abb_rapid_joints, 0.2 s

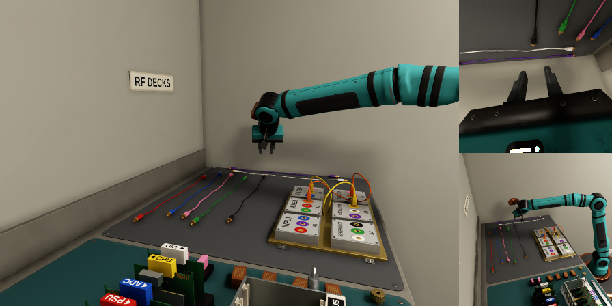R joints 18 12 88 -39 60 69, 786 -357 132, 20 -64 -75, 95 30 0, 32. Base. Camera 520 740 342, 35 -92 -19, -93 -35 -1
MoveAbsJ [17.5,11.6,88.3,-39.3,59.6,69.1], vmax, fine, tool0;
g_MoveTo 32.4;
Set_base [0.0,0.0,0.0];

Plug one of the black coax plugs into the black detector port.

MoveAbsJ [16.5,16.6,88.7,-53.0,63.5,88.0], vmax, fine, tool0;
Set_base [0.0,0.1,0.0];
